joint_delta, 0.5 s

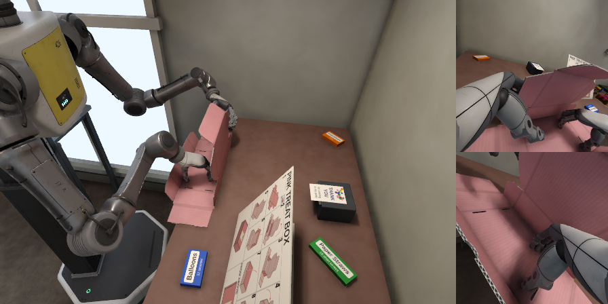R joints 22 24 -67 112 -5 -82 69, 484 -23 799, 1 1 -100, 99 15 1, 70, tips 12 8 134, 25 94 135, 6 95 135, -11 94 131. L joints 15 18 3 102 73 -79 14, 583 163 916, -27 -80 -54, -94 33 -2, 79, tips 11 -3 134, 25 -99 136, 7 -99 135, -11 -99 131. Torso joints 796. Base. Camera 553 -761 1551, 5 76 -65, 100 -8 -1

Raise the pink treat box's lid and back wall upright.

R497501500487510511500508t500498500m500512503r500501500 L493459497410514538432499t500499500i500501500m500499500r500500500 T499 B500500500
